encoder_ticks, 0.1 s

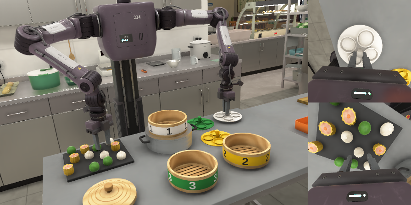R joints 85 54 -125 107 -53 -13 110, 382 -260 78, 0 0 -100, -49 87 0, 48. L joints 80 83 -127 102 -44 -10 5, 307 441 48, 0 0 -100, 98 -18 0, 18. Torso joints 878. Base. Camera 1375 -390 584, -88 34 -33, 38 92 -8
3017,2663,628,3265,1444,1896,3296,48,2963,2989,598,3211,1549,1931,2108,18,878,0,0,2048

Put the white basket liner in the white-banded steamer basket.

3017,2664,627,3266,1444,1896,3296,48,3006,3034,641,3267,1457,1919,2122,0,879,0,0,2048
